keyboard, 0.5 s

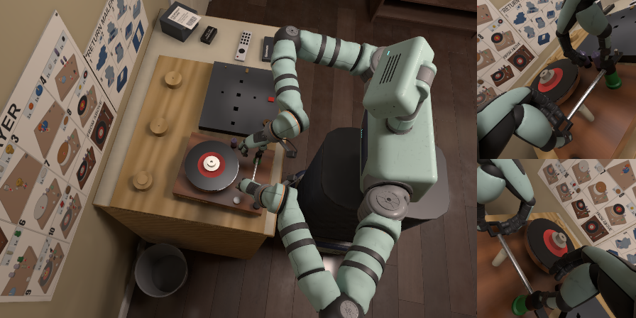R 87 963 428, 0 100 0, -100 0 -4, 28, tips 13 19 105, 20 60 106, 6 60 105. L 78 982 306, 6 99 12, 88 0 -47, 19, tips 12 -22 104, 17 -55 105, 3 -52 105. Base. Camera 1095, 4 92 39, 100 -4 0

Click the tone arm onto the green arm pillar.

R> f8 s1 L> d1 x15
